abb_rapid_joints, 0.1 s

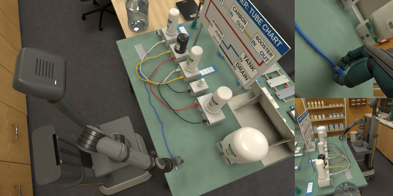R joints 13 -16 -32 144 41 21 -84, 327 -183 13, 4 -14 -99, 100 -1 4, 19, tips 13 24 104, 20 55 105, 5 56 105. Torso joints 391. Base. Camera 162 -207 1043, 14 39 -91, 94 -34 0
MoveAbsJ [13.3,-16.3,-32.1,144.4,41.2,21.3,-84.2], vmax, fine, tool0;
g_MoveTo 18.8;
Set_thumb [12.8,24.2,104.0];
Set_index [20.1,54.9,105.3];
Set_middle [5.1,56.4,104.7];
Set_torso [390.6];
Set_base [0.0,0.0,0.0];

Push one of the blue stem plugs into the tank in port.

MoveAbsJ [13.3,-16.4,-31.9,144.6,41.1,21.2,-84.0], vmax, fine, tool0;
g_MoveTo 0.0;
Set_thumb [13.5,31.1,102.3];
Set_index [19.3,51.0,104.6];
Set_middle [5.1,53.8,103.9];
Set_base [0.0,-0.1,0.0];
